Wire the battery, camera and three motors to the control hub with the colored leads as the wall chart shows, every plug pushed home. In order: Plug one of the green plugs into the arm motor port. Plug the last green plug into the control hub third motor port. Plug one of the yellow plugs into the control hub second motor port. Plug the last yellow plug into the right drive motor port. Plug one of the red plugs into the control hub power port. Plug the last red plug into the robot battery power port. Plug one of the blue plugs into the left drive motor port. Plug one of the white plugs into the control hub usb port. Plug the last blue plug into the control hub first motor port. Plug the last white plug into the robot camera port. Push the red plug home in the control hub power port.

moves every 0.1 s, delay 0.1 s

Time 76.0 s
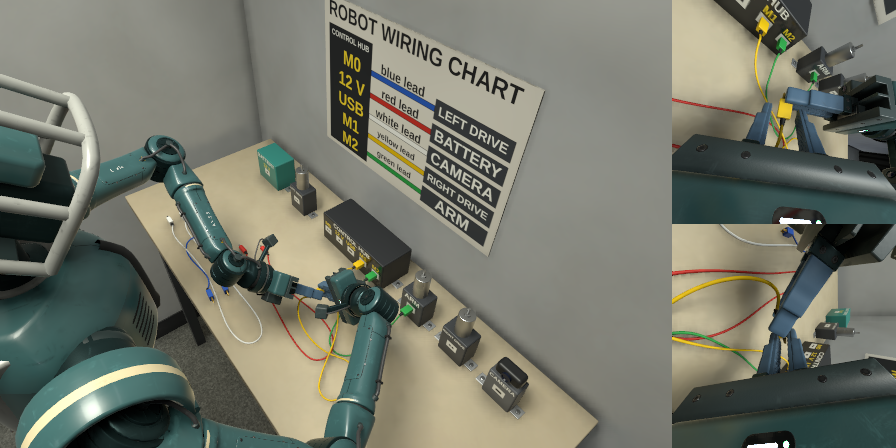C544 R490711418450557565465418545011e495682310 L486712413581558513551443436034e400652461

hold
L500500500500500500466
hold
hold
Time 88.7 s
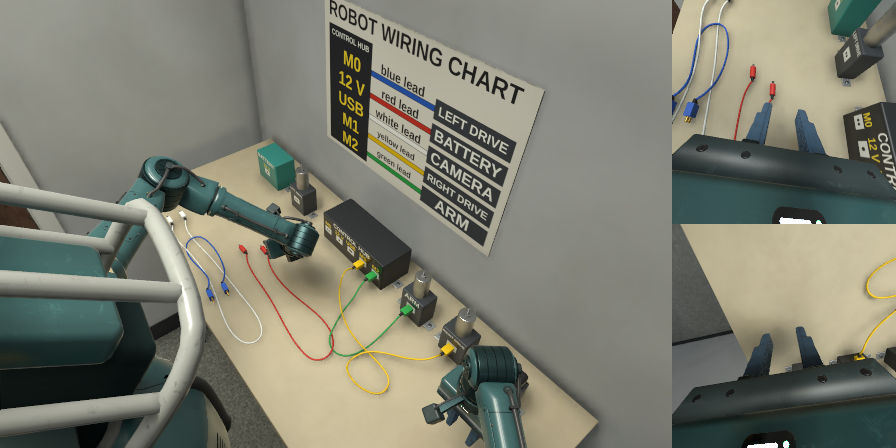C544 R553706334500600500440500580034e546658260 L459715457465571561587500550034e414637420

L477516521500495500500
L483518516
L488516511
L493511507
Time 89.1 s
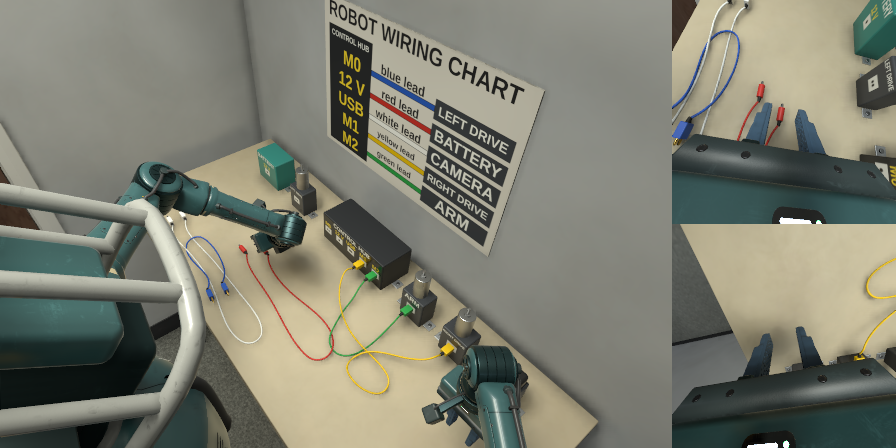C544 R553706334500600500440500580034e546658260 L449720465459571557581500559034e410640420

L496507504
hold
hold
hold
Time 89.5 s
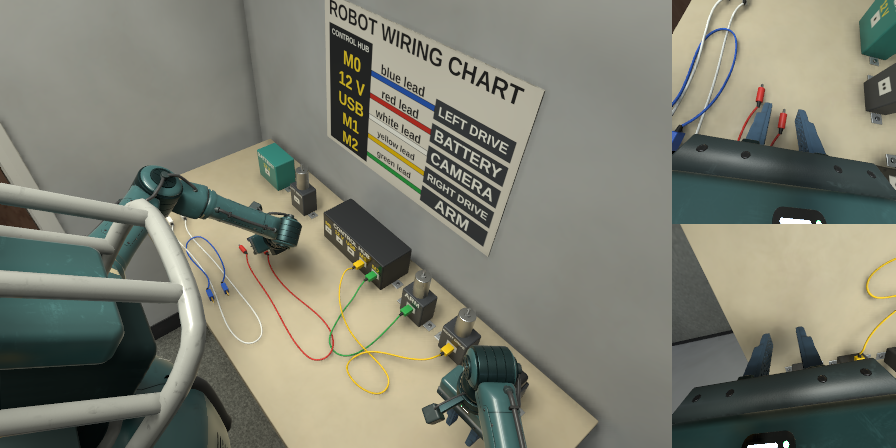C544 R553706334500600500440500580034e546658260 L446724468459571557581500559034e410642420

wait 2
L501507501
L503515501
L503519501
L502517501
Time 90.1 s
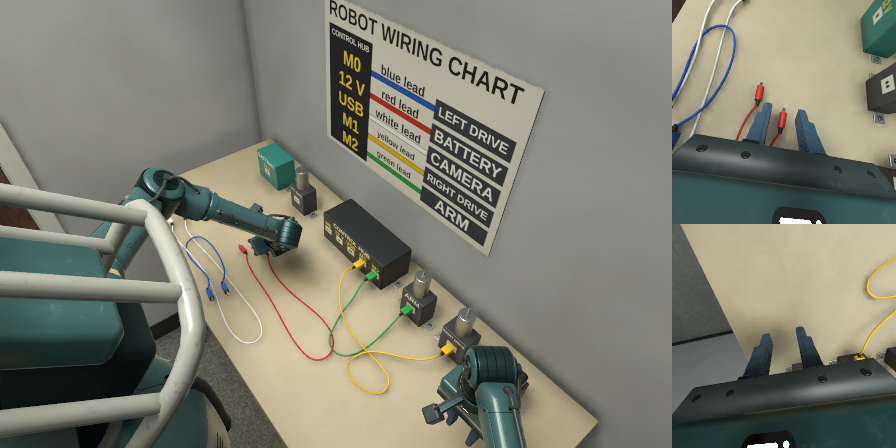C544 R553706334500600500440500580034e546658260 L446727468459571557581500559034e411644420

L500515501
L500513500
L500509499
hold
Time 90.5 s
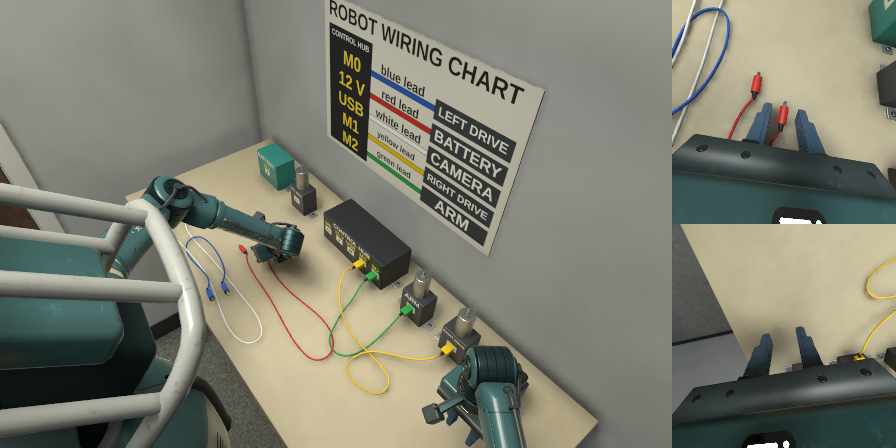C544 R553706334500600500440500580034e546658260 L447734469458571557581500559034e414648418

hold
L500499500500500500466
hold
L500500500
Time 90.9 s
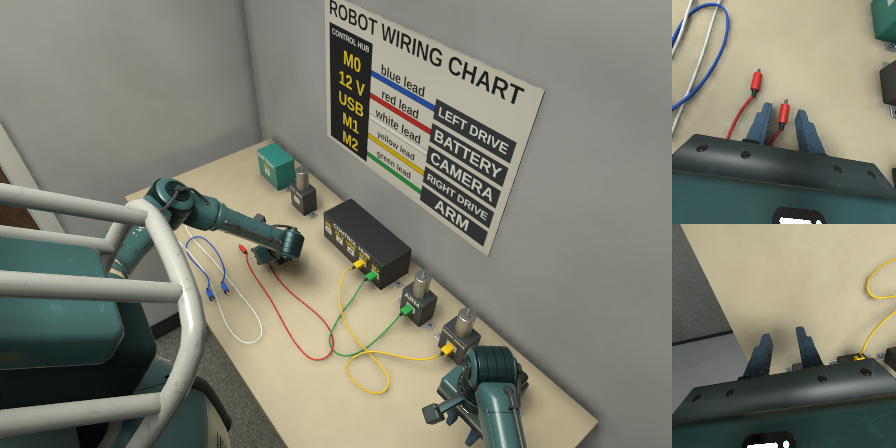C544 R553706334500600500440500580034e546658260 L447735468459571557581500559032e415648418

hold
hold
hold
hold
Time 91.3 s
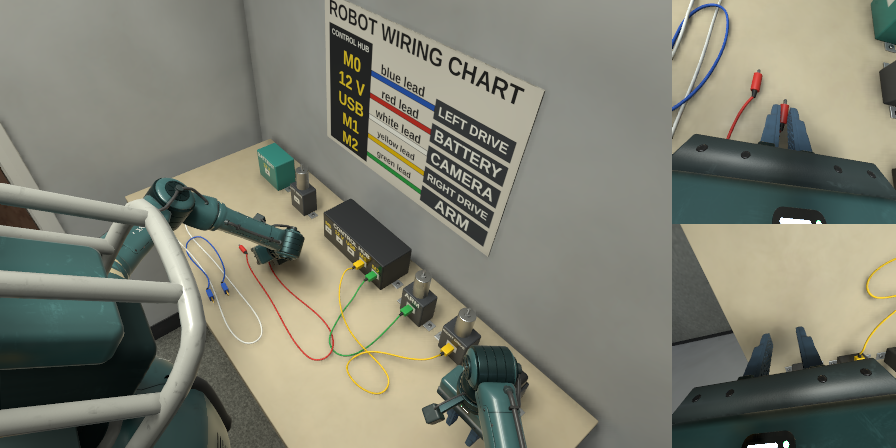C544 R553706334500600500440500580034e546658260 L447735469459571557581500559012e415648418

hold
L504485496e498488503
L507471492
L510466492500502500500
L512471493500506501500
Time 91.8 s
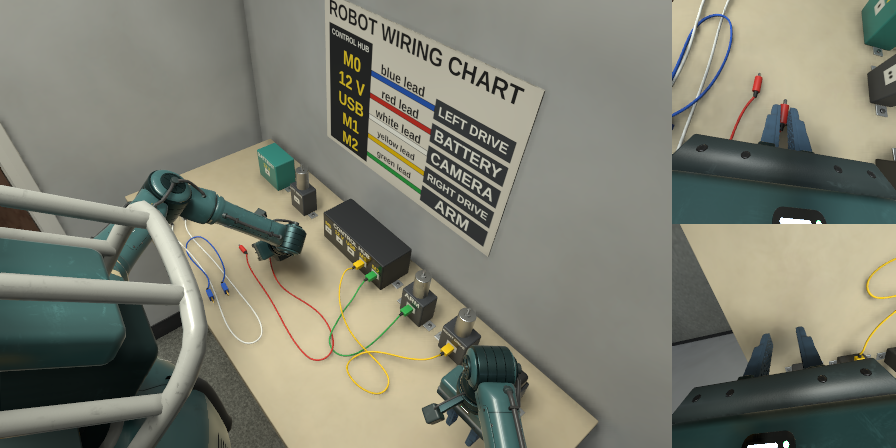C544 R553706334500600500440500580034e546658260 L449727466459571557581500558012e414644419

L517478496500517500500
L521485498500529500500
L524491498500535500500
L526494498500537500500
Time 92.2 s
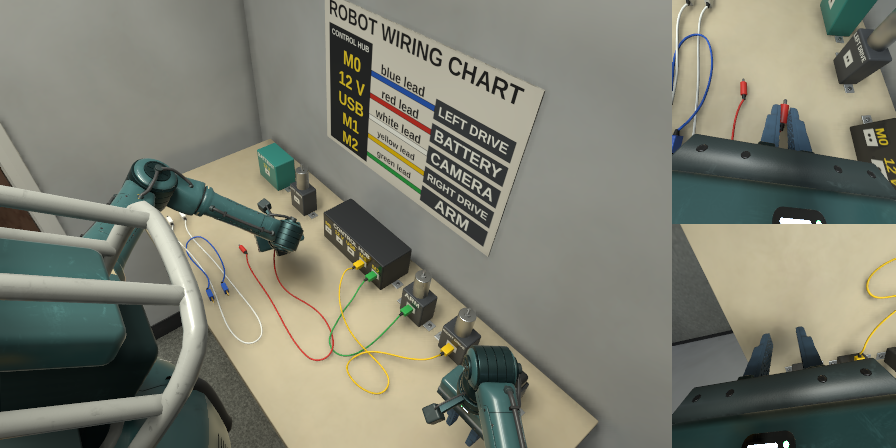C544 R553706334500600500440500580034e546658260 L456719465477571567595500532012e408638421

L527496497499537500500
L527496497499537500500
L527496496500537500500
L527496495500537500500
